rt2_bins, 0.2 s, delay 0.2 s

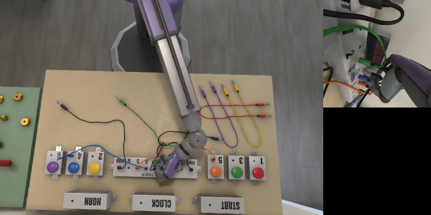R 748 361 95, 36 -83 -43, 92 39 2, 0, tips 18 35 106, 19 57 103, 7 32 69, -8 29 63, -17 31 55. Base. Camera 718 388 1120, -21 -9 -97, -38 92 0

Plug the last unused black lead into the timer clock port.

0 128 129 126 127 130 128 253 128 128 128 128 128 128 128 128 128 128 128 128 128 128 128 128 128 128
